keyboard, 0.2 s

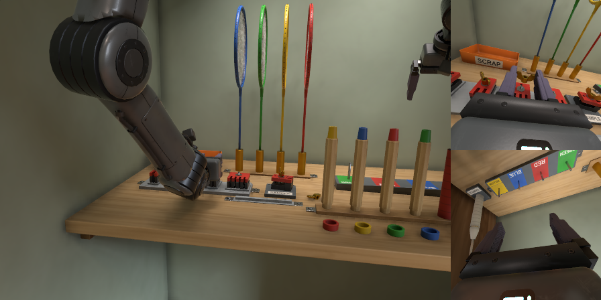R 499 50 832, 18 82 54, -94 -2 34, 94. L -37 233 903, 20 2 98, 98 -3 -20, 37. Base. Camera 318, 0 22 97, 100 -1 0

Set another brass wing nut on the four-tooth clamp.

L> a2 f9 w2 i1 q1 j1 x10
